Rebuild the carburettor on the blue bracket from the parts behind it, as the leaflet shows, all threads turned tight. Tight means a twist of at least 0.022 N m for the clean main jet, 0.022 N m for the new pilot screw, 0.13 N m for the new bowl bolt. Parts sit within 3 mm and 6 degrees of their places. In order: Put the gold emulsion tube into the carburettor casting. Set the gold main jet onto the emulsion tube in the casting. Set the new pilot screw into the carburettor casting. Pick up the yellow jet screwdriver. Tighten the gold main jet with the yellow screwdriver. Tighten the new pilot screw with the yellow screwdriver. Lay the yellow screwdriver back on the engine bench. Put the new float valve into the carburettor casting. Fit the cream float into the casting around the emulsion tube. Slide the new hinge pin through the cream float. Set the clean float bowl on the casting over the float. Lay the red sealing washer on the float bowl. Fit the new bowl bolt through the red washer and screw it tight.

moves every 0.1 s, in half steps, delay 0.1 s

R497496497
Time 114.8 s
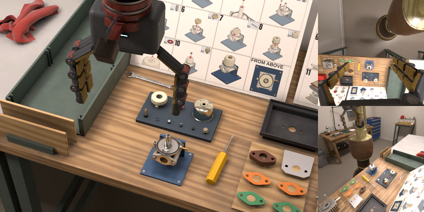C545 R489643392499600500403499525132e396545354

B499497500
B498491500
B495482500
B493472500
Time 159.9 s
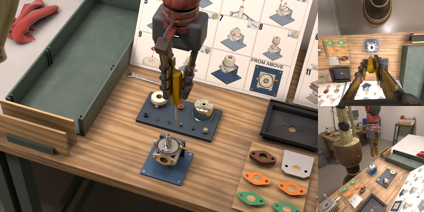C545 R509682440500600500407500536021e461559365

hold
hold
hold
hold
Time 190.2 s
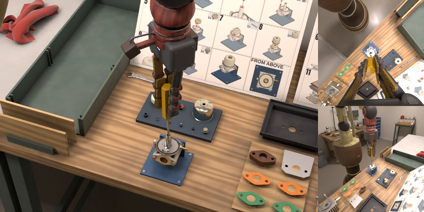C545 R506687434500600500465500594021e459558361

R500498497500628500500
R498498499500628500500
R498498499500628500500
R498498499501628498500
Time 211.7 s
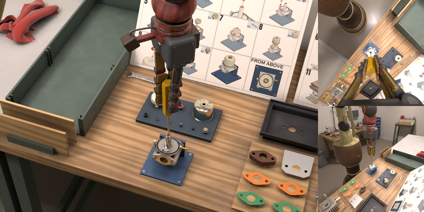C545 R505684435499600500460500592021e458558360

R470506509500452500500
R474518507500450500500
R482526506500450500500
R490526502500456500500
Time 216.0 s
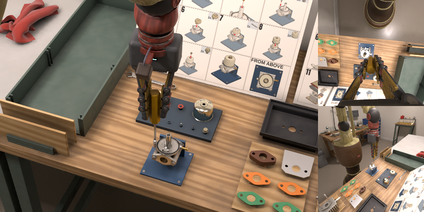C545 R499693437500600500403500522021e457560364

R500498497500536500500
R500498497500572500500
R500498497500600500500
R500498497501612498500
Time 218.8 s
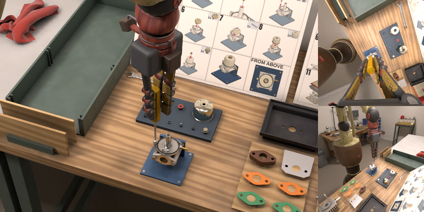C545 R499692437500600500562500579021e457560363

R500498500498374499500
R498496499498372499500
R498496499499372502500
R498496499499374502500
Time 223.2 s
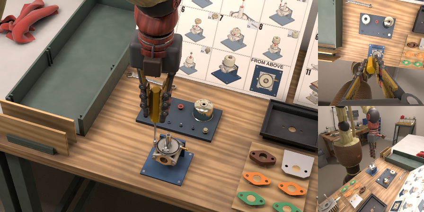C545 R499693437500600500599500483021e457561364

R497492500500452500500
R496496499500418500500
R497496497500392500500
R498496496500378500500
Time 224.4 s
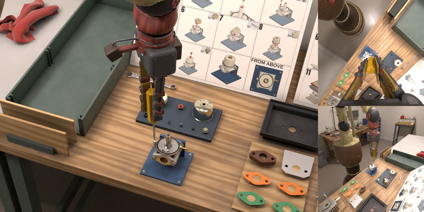C545 R498693437500600500457500590021e457560363

R501496496498376499500
R500498497498392499500
R500498497500416500500
R500500497500442500500
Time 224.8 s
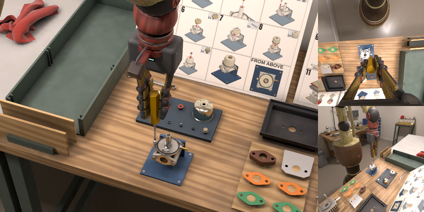C545 R499692436500600500405500531021e457560363

R500500497500460500500
R500500500500480500500
hold
R499498502500500500500
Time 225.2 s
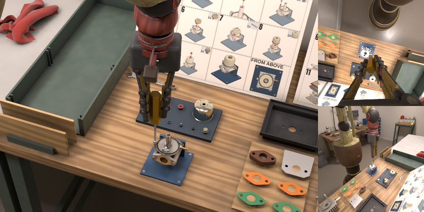C545 R499693436500600500400500508021e457560363

R499498502
R499498502
R499498502
hold
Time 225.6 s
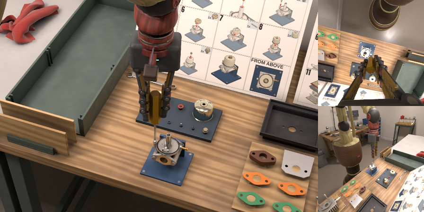C545 R499693437500600499400500508021e457561364

R499496502
R500498500
R500498497
hold
hold
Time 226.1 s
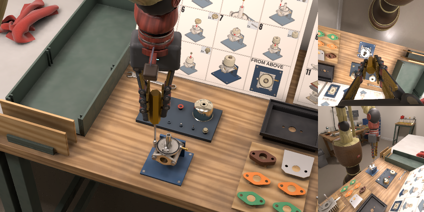C545 R499693437500600499400500508021e457561364

R500500497
hold
R500500497500504500500
R500498497500534500500
R500498497500570500500
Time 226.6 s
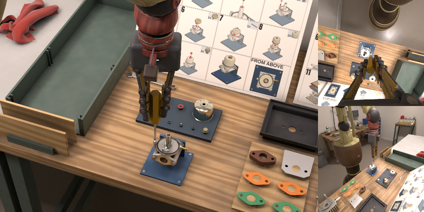C545 R499693437500600500400500509021e457561364

R500498497501600498500
R500498497501618498500
R500498497503626500500
R500498497502626501500
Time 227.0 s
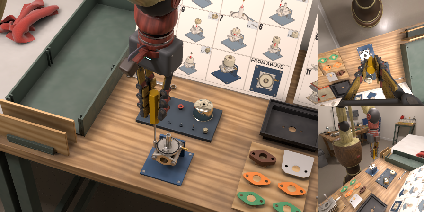C545 R499693437500600500425500566021e457561364

R500498497502626501500
R500498497500628500500
R500498497500628500500
R500498497501628498500
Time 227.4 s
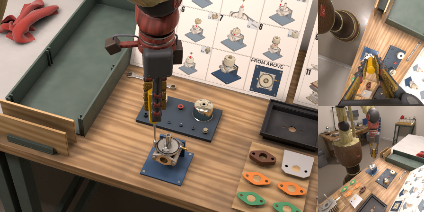C545 R499693437500600500504500600021e457561364

R498498496501628498500
R500498497501628498500
R500498497502626501500
R500498497502624501500
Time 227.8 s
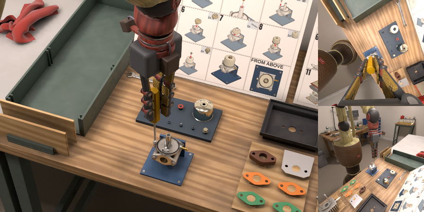C545 R499693437500600500581500559021e457561364

R498498499500604500500
R498498499500580500500
R498498499500544500500
R500498497500518500500
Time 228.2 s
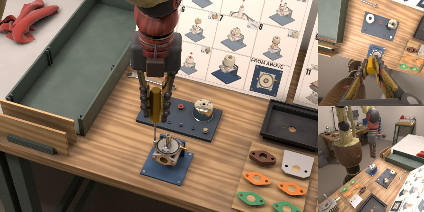C545 R499693437500600500599500490021e457561364

R500496497
R500492497500496500500
R500492497500476500500
R501492496500450500500
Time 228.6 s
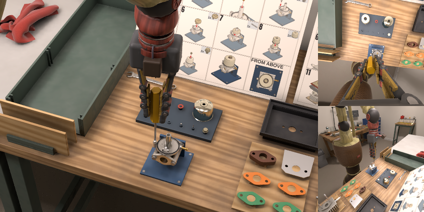C545 R499693437500600500599500483021e457561364

R500494497500418500500
R501496498500392500500
R500496500500378500500
R500498500500374500500
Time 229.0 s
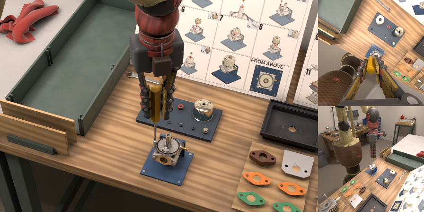C545 R499692436500600500594500534021e457560363

R500496500500374500500
R498496499498374499500
R498496499498374499500
R498498499500372500500
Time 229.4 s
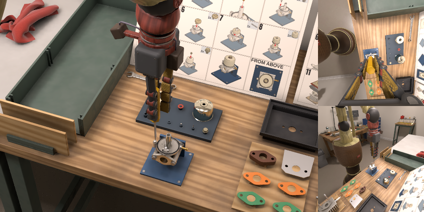C545 R499692437500600500533500594021e457561363

R498498499500372500500
R498496499500374500500
R498496499498374499500
R498496499498376499500
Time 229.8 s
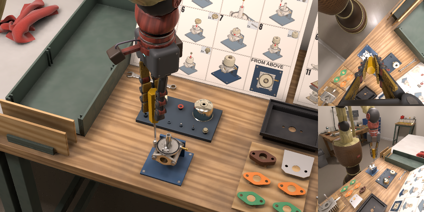C545 R499693437500600500447500585021e457561364

R498498499500394500500
R498498499500416500500
R498500499500440500500
R498500499500460500500
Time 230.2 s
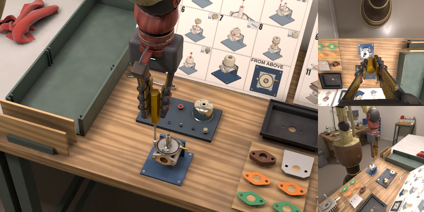C545 R499693437500600500403500526021e457561364

R500500497500480500500
R499498494
hold
R499498494
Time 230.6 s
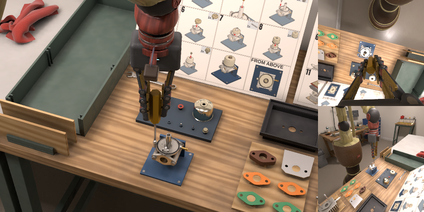C545 R499693437500600500400500507021e457561364

R499498494
R499498494
R499496494
R499496494
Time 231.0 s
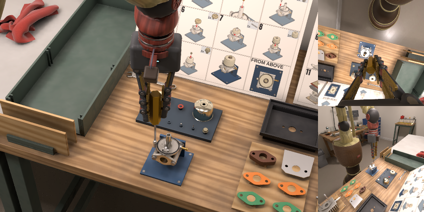C545 R499693437500600501400500508021e457560363

R500498497
R498500499
hold
hold
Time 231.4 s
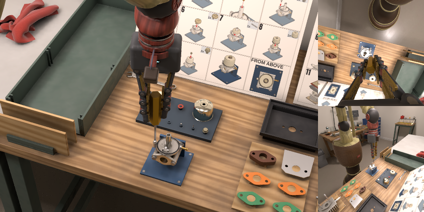C545 R499693436500600500400500508021e457561363

R498498499500534500500
R500498500500572500500
R500498500500602500500
R498498499502618501500
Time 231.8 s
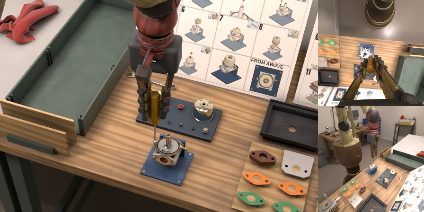C545 R499693437500600500405500531021e457561364

R500498497502626501500
R500498497503626500500
R498498499500626500500
R498498499500628500500
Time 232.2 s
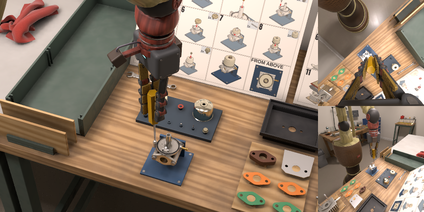C545 R499693437499600500460500592021e457561364

R498498499500628500500
R500498497501628498500
R500498497501628498500
R500498497502628501500
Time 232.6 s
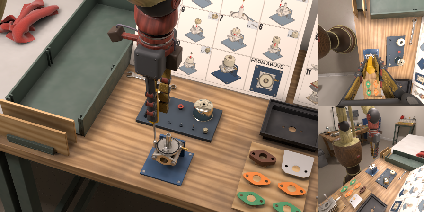C545 R499693437500600500547500588021e457561364

R501498498502626501500
R500498497500622500500
R498498499500604500500
R500498497500580500500
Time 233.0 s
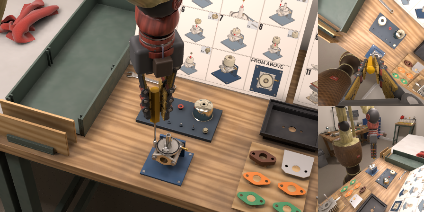C545 R499693437500600500598500520021e457561364

R500498497500546500500
hold
R498494499
R498492499500496500500
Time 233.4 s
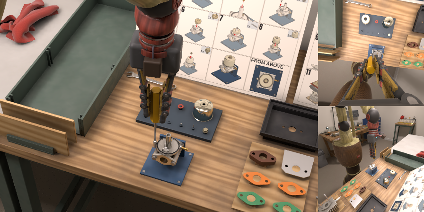C545 R499693437500600500598500482021e457561364

R498492499500478500500
R500494500500452500500
R498494499500418500500
R498496499500392500500
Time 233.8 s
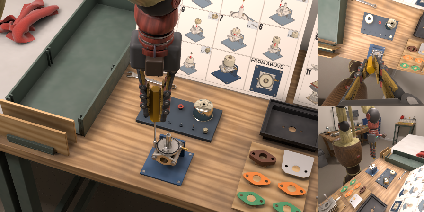C545 R499693437500600500600500498021e457561364

R497496497500378500500
R497496497500374500500
R498496496500372500500
R500498497498372499500
